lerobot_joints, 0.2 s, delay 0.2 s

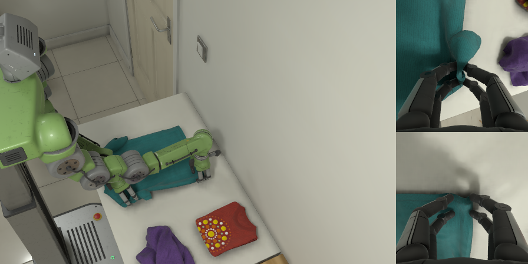R joints -6 25 21 43 145 109 -119, 602 -145 16, 0 0 -100, 0 -100 0, 29, tips 19 -23 147, 18 22 147, -18 23 147, -18 -23 146. L joints -62 -19 19 103 150 89 -50, 284 -153 33, 28 -39 -88, 0 -92 40, 1, tips 18 5 147, 18 -12 146, -18 -10 146, -18 6 147. Torso joints 743. Base. Camera 91 -1032 1658, 29 53 -79, 90 -43 5
{"right_j1.pos": -5.7, "right_j2.pos": 25.3, "right_j3.pos": 21.2, "right_j4.pos": 42.9, "right_j5.pos": 145.3, "right_j6.pos": 108.6, "right_j7.pos": -118.9, "right_grip.pos": 23, "right_thumb_x.pos": 18.6, "right_thumb_y.pos": -22.6, "right_thumb_z.pos": 146.6, "right_index_x.pos": 18.4, "right_index_y.pos": 22.4, "right_index_z.pos": 146.6, "right_middle_x.pos": -18.4, "right_middle_y.pos": 22.6, "right_middle_z.pos": 146.6, "right_ring_x.pos": -18.4, "right_ring_y.pos": -22.7, "right_ring_z.pos": 146.3, "left_j1.pos": -62.3, "left_j2.pos": -19.2, "left_j3.pos": 19.0, "left_j4.pos": 103.0, "left_j5.pos": 150.0, "left_j6.pos": 88.8, "left_j7.pos": -50.2, "left_grip.pos": 1, "left_thumb_x.pos": 18.2, "left_thumb_y.pos": 4.6, "left_thumb_z.pos": 146.9, "left_index_x.pos": 18.4, "left_index_y.pos": -12.0, "left_index_z.pos": 146.2, "left_middle_x.pos": -18.4, "left_middle_y.pos": -9.5, "left_middle_z.pos": 146.4, "left_ring_x.pos": -18.4, "left_ring_y.pos": 6.4, "left_ring_z.pos": 147.4, "t1.pos": 742.9, "forward.pos": 0.0, "left.pos": 0.0, "turn_left.pos": 0.0}

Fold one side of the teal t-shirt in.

{"right_j1.pos": -6.2, "right_j2.pos": 25.5, "right_j3.pos": 20.9, "right_j4.pos": 42.7, "right_j5.pos": 145.2, "right_j6.pos": 108.3, "right_j7.pos": -118.3, "right_grip.pos": 12, "right_thumb_x.pos": 18.6, "right_thumb_y.pos": -14.8, "right_thumb_z.pos": 146.6, "right_index_x.pos": 18.4, "right_index_y.pos": 14.8, "right_index_z.pos": 146.7, "right_middle_x.pos": -18.4, "right_middle_y.pos": 15.1, "right_middle_z.pos": 146.6, "right_ring_x.pos": -18.4, "right_ring_y.pos": -16.8, "right_ring_z.pos": 146.2, "left_j1.pos": -62.3, "left_j2.pos": -19.2, "left_j3.pos": 19.0, "left_j4.pos": 103.0, "left_j5.pos": 150.0, "left_j6.pos": 88.8, "left_j7.pos": -50.2, "left_grip.pos": 0, "left_thumb_x.pos": 18.2, "left_thumb_y.pos": -26.1, "left_thumb_z.pos": 126.0, "left_index_x.pos": 18.4, "left_index_y.pos": 29.6, "left_index_z.pos": 118.4, "left_middle_x.pos": -18.4, "left_middle_y.pos": 31.2, "left_middle_z.pos": 117.6, "left_ring_x.pos": -18.4, "left_ring_y.pos": -35.3, "left_ring_z.pos": 114.8, "t1.pos": 742.8, "forward.pos": 0.2, "left.pos": 0.2, "turn_left.pos": 0.0}
